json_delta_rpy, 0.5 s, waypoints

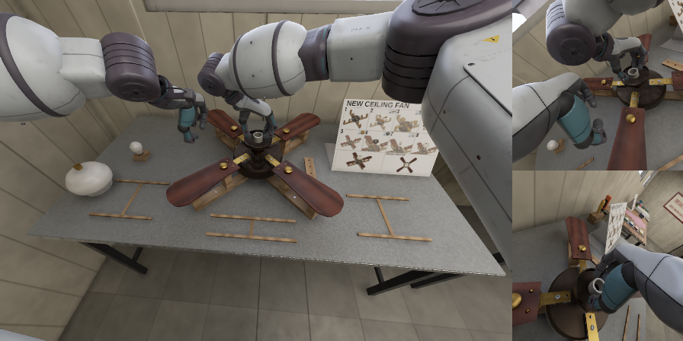R 775 103 196, -1 1 -100, 30 -96 -1, 43, tips 22 26 153, 33 90 154, 9 90 154. L 640 263 275, 0 0 -100, -100 3 0, 16, tips 24 -32 133, 26 -83 135, 9 -54 93. Base. Camera 217 13 620, 66 11 -75, 16 -99 0

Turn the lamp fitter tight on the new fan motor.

{"right": {"position": {"x": -5.5, "y": 0.7, "z": 0.0}, "rotation": {"roll": 0.1, "pitch": -1.2, "yaw": 63.0}, "thumb": {"thumb_x": 0.1, "thumb_y": -0.2, "thumb_z": 0.0}, "index": {"index_x": 0.0, "index_y": -0.1, "index_z": 0.0}, "middle": {"middle_x": 0.0, "middle_y": -0.1, "middle_z": 0.0}}, "left": {"position": {"x": -0.8, "y": 0.1, "z": -0.2}, "rotation": {"roll": 0.1, "pitch": 0.0, "yaw": 0.0}, "thumb": {"thumb_x": 0.0, "thumb_y": 0.1, "thumb_z": 0.0}, "index": {"index_x": -0.3, "index_y": 0.8, "index_z": 0.1}, "middle": {"middle_x": 0.0, "middle_y": 0.0, "middle_z": 0.1}}, "base": {"forward": -0.2, "left": 0.0, "turn_left": 0.0}}
